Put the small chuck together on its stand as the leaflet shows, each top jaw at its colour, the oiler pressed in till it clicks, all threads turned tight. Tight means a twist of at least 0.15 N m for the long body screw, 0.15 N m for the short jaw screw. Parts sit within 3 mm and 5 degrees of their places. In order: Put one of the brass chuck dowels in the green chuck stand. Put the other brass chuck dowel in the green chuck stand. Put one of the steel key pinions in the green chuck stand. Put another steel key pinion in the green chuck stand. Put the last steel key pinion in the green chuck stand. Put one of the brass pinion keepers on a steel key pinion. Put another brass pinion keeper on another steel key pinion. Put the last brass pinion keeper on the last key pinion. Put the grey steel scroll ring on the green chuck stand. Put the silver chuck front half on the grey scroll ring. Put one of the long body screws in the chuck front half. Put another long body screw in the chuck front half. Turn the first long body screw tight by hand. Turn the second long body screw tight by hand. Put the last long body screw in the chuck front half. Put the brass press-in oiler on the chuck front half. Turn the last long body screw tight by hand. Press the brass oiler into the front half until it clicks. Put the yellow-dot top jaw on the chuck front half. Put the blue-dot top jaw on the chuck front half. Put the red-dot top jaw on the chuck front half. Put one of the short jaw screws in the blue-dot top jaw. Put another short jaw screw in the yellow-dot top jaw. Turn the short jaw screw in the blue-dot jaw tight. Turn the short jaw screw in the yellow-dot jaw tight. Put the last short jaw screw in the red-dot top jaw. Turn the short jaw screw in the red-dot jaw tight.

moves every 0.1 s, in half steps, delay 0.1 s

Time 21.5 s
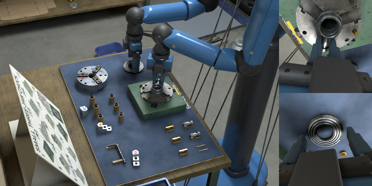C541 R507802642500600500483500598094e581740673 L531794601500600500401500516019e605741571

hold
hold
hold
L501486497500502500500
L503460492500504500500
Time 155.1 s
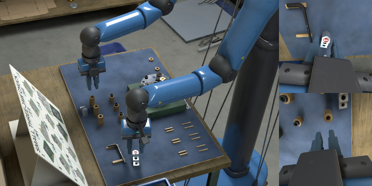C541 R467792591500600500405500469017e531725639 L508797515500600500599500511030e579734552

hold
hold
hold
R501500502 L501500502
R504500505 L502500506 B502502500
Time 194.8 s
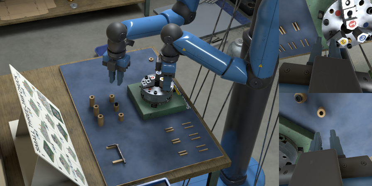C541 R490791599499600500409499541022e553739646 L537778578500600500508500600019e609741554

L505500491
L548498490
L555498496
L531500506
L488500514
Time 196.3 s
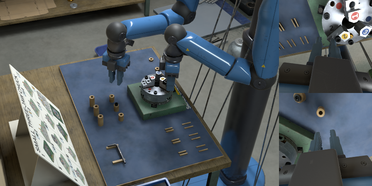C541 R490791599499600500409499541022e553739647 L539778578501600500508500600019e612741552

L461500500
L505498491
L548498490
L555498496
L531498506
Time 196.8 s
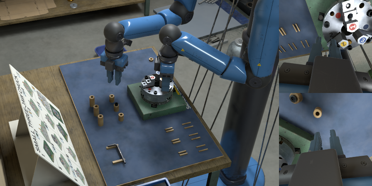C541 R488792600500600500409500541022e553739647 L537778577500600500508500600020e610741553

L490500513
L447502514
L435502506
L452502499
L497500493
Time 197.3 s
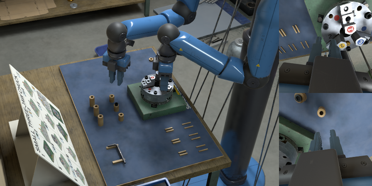C541 R489792599500600500409499541022e553739646 L533778578500600500509500600021e606741554

L535500491
L547498497
L529498507
L493500514
L459500516499500498500
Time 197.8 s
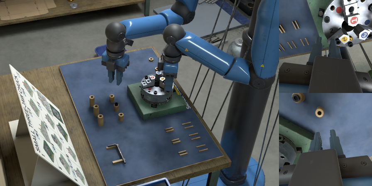C541 R489792599500600500409500541022e553739647 L538778578499600500508500600019e611741553

L449500509
L467500499
L501500493
L535498491
L541498500
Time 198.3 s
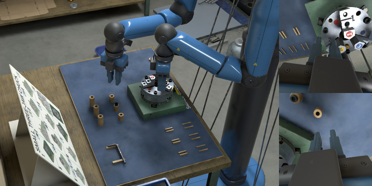C541 R488792600500600500409500541022e553739647 L533778578501600500508500600020e606741554

L523500514
L502500519
L491500519
L482500519
L475500517
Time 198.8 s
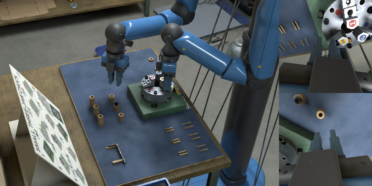C541 R489792598500600501409500541022e553739646 L537778578500600499507501600018e609741553

L472500516503500503500
L473500518
hold
hold
hold
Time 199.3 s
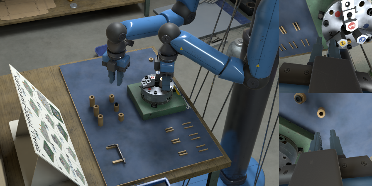C541 R489792599500600500409499541022e553739647 L536778578502600498509502600018e607741554

L480500519504498505482
hold
hold
hold
hold
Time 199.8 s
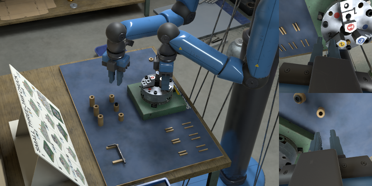C541 R489792599500600500409499541022e553739647 L535778579501600499509501600009e606741554

hold
L509492496501510502500
L527482491503528503500
L532482499503540501500
L522492521500544500500
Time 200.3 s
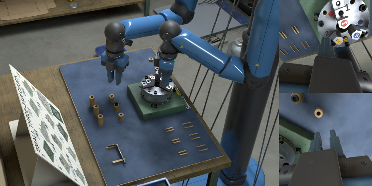C541 R489792600500600500409500541022e553739647 L537776580500600500522500597000e608741554

L509504527500534500500
L500510515500516500500
L498518505
L500526500
L499534498500508500500
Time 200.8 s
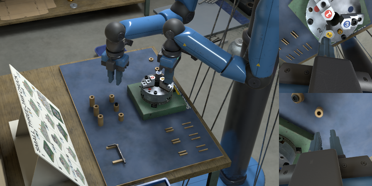C541 R489792600500600500409500541022e553739647 L539777584499600500541500591000e609741553

L498534496499524498500
L498534496498534496500
L498534496498536494500
L498534494499536494500
L498534494500536496500
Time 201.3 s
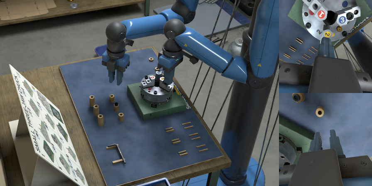C541 R489792600500600500409500541022e553739647 L538777583498600500560501580000e609741553

L498534494499536498500
L495534493497538497500
L495526493497530497500
L498512494
L498504494
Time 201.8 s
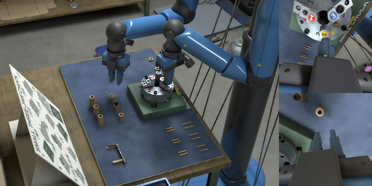C541 R489792600500600500409500541022e553740647 L538777583499600501583501556000e609741553

hold
hold
L498504496500500500500
hold
hold
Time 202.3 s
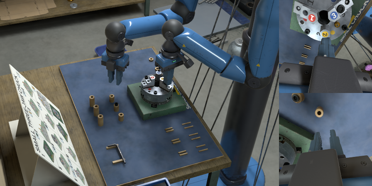C541 R489792600500600500409500541022e553740647 L538777583500600501584500555000e609741553

R499500487 L501498482498496501540
R500500470 L504494463498492501500
R502500445 L505490437500488500500
R504500424 L510490411500482500500
R502506414 L512494392500478500500
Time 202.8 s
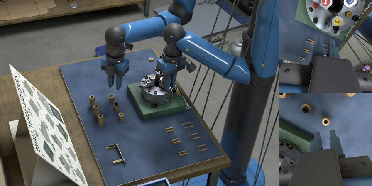C541 R489792591500600500409500541022e551739643 L539775572500600501579500561020e612741553

R501512417 L513500388499478498500
R502518438 L512504392497478499500
R502520464 L510508402498480501500
R500514485 L507508430498486501500
L505508456497490499500
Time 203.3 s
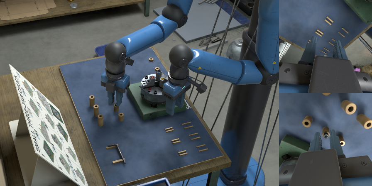C541 R490796574500600501409500541022e544735633 L542776544500600502566499575040e618740557

L502504480
hold
L501500497498500501500
hold
hold
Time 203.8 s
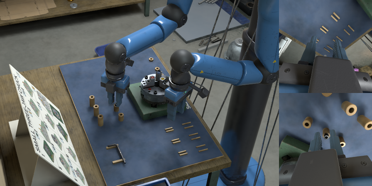C541 R490796574500600500409500541022e544735632 L543777540500600500564500577040e617740559

R500510500
R500522500
R500520500
R500510500
hold
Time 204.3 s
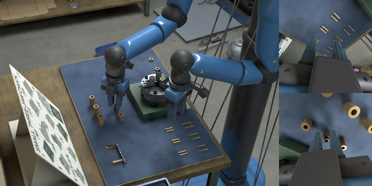C541 R490800574500600500409500541022e544735632 L543777540500600500564500577040e617740559

hold
R500500500500500500478
hold
hold
hold
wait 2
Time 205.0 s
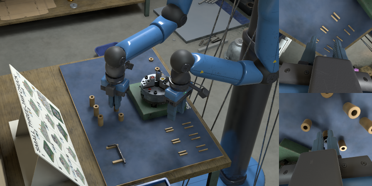C541 R490800574500600500409500541012e544735632 L543777540500600500564500577040e617740559

R500494500
R500466500
R503436501
R513422505500506500500 L501500502
R529422512500514500500
R553426523498528501500
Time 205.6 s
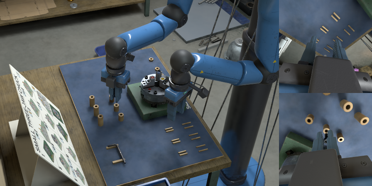C541 R490790574500600500409500542012e545735633 L543777539500600500564500577040e617740559

R577430532496540502500
R593440539494546501500
R595450538490548502500
R576466530490540502500
R553482523492528501500
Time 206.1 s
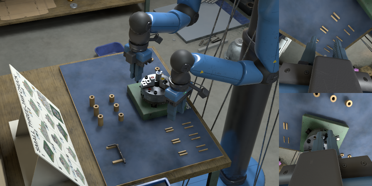C541 R511770582496600494431501573012e558740646 L543777540500600500564500577040e617740559

R529506512501516497500
R511526504508506494500
R503522501
R500506500501500497500
hold
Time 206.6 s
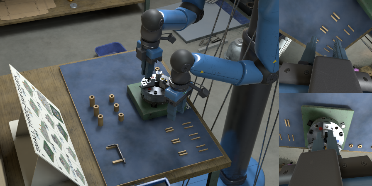C541 R518771586496600495442502581012e562741651 L543777540500600500564500577040e617740559

hold
hold
hold
R500502500
R500502500502500499500
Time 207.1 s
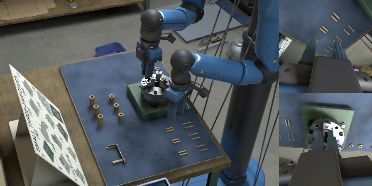C541 R519771586497600495442502581012e562741651 L543777540500600500564500577040e617740559

R500502500
R500502500
R500508500502500499500
R500514500506500498500
R499518498506500498500
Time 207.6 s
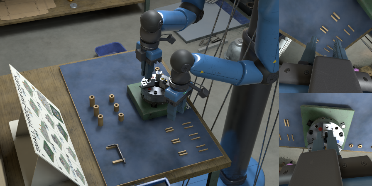C541 R518772586498600497442501581012e562741650 L543777540500600500564500577040e617740559

R499520498505500496500
R500518500
R500516500
hold
hold
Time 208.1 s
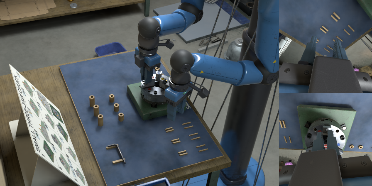C541 R518777586500600500442500581012e561741649 L543777540500600500564500577040e617740559

hold
hold
R501504502500500500510
R501504502500500500508
hold
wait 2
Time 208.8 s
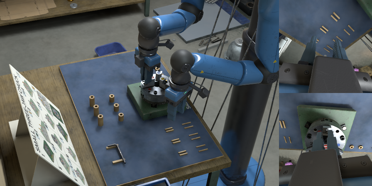C541 R518778586500600500442500581019e561741649 L543777540500600500564500577040e617740559

hold
R498498496500496500500
R494498492500492500500
R489500490500488500500
R486502488500484500500
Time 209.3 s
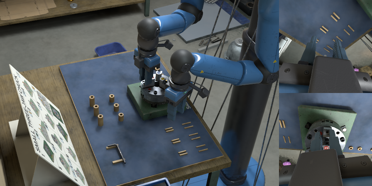C541 R517778585500600500439500579020e561740648 L543777540500600500564500577040e617740559

R484502494500480500500
R483502505500476500500
R480500515500472500500
R482500519500470500500
R491500515498476501500
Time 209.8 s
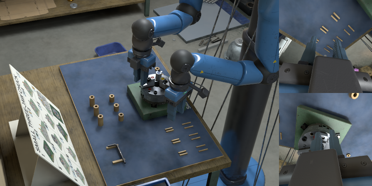C541 R513778585500600500424500565020e559740647 L543777540500600500564500577040e617740559

R508500508
R524500516
R536500539
R536500548
R516500532
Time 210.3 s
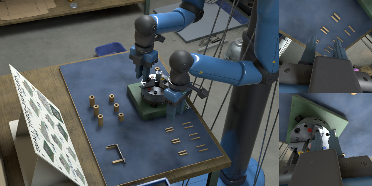C541 R516779592500600500418500557019e563741652 L542777539500600500564500577040e617740559

R491500499
R470498465502500499500
R470500456
R491502469
R516500502 L497500499
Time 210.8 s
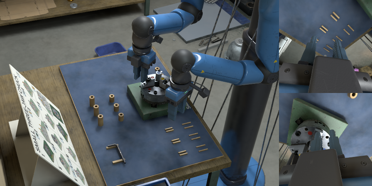C541 R513778589500600500418500557020e560740649 L543777540500600500564500577040e618740559

R536498539
R537498551
R519498533
R489498500
R467500464
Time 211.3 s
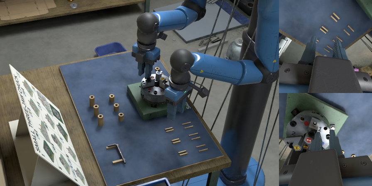C541 R517778595500600500418500557020e565741655 L543777540500600500564500577040e617740559

R469502454
R491500469
R518498501
R538498538
R537498551
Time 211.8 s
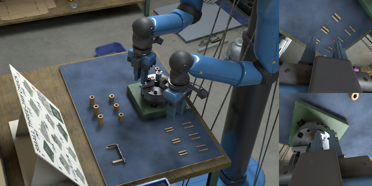C541 R513779588499600500418499557018e561741649 L542777539500600500564500577040e617740559

R519498535
R489498500
R467500464
R469502454
R491502469
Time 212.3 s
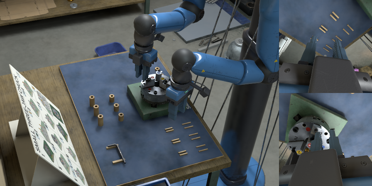C541 R513778590500600500418500557020e562741651 L543777540500600500564500577040e618740559

R516500502
R536498539
R537498551
R519498533
R489498500
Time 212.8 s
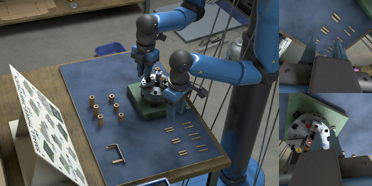C541 R516779593500600500418500557020e564741654 L542777539500600500564500577040e617740559

R467500464
R469500454
R491500469
R519500503
R538498538
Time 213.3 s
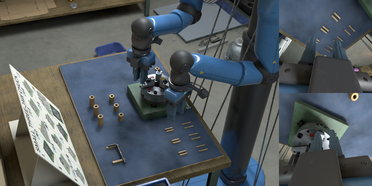C541 R513779587500600501418500557020e560740648 L542777539500600500564500577040e617740559

R537498551
R517498534
R488498498
R469500463
R471502454
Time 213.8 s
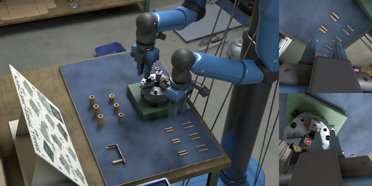C541 R516778594500600500418500557020e564741653 L543776540500600500564500577040e617740559

R491500469
R517498504
R537498541
R537498551
R519498533
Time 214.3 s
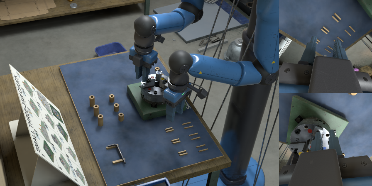C541 R515779592500600500418500557019e563741652 L542777539500600500564500577040e617740559

R492500501
R472500471
R474500461
R493502475
R516500502
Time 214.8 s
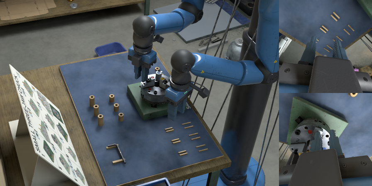C541 R513778589500600501418500557019e561741650 L543777539500600500564500577040e618740559

R533498531
R533498542
R514500529
R491500499
R473500472
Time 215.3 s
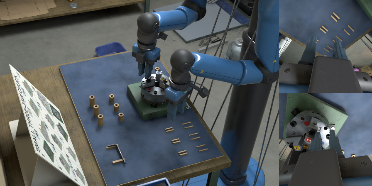C541 R517778595500600500418500557020e565741655 L543777540500600500564500577040e617740559

R479500466
R502500473
R518500490
R523498503
R526498510
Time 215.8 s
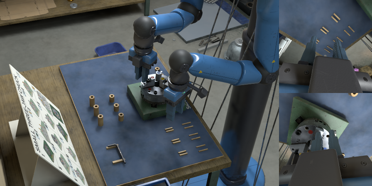C541 R514779589499600500418499557018e561741650 L542777540500600500564500577040e617740559

R529500518
R531500517
hold
R527500512
hold
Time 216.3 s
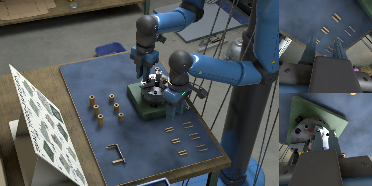C541 R515778590497600499418498558017e564741653 L542777539500600500564500577040e617740559

hold
R525500507502496495483
hold
hold
hold
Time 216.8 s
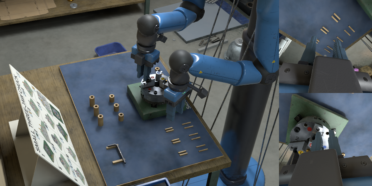C541 R516778591498600500418499557011e564741654 L542777539500600500564500577040e617740559

hold
hold
R491496493501510497500
R479486483499530498500
R487482475500542500500
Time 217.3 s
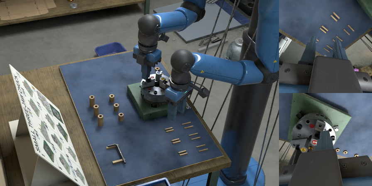C541 R517778591500600500421500562000e564741653 L543777540500600500564500577040e618740559

R510490472500544500500
R519502479500534500500
R511510491500516500500
R502518499
R498528501
